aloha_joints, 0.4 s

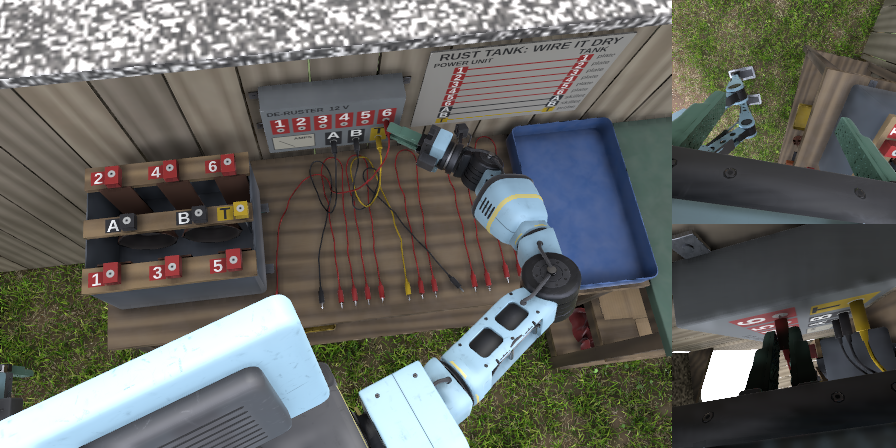R joints 97 81 -97 74 27 49 147, 574 -522 1015, 81 59 0, 0 0 -100, 12. L joints 144 71 -95 127 -68 102 -53, 354 318 1101, 0 -1 -100, 93 -36 1, 110. Torso joints 431. Base. Camera 124 -150 2075, 28 -15 -95, -45 -89 1
[2.514, 1.241, -1.660, 2.222, -1.180, 1.782, -0.926, 1.00, 1.687, 1.413, -1.701, 1.284, 0.477, 0.863, 2.572, 0.10, 0.431, 0.000, 0.000, 0.000]

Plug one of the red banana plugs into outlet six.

[2.511, 1.233, -1.663, 2.214, -1.182, 1.780, -0.927, 1.00, 1.688, 1.372, -1.695, 1.220, 0.480, 0.866, 2.586, 0.01, 0.431, 0.000, 0.000, 0.001]
